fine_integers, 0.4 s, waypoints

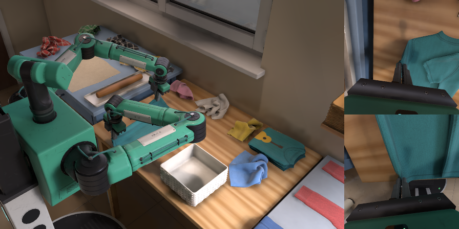R 362 88 54, -1 20 -98, 0 -98 -20, 4. L 672 134 98, -1 19 -98, 0 -98 -19, 4. Base. Camera -238 -954 1114, 53 57 -62, 73 -68 0
36179,8807,5388,-29386,-56,109,362,67210,13352,9785,-29522,34,81,360,0,0,0

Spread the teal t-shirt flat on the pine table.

36103,6764,6869,-27692,-47,172,618,67165,8706,13436,-28155,53,103,540,1,-1,-1
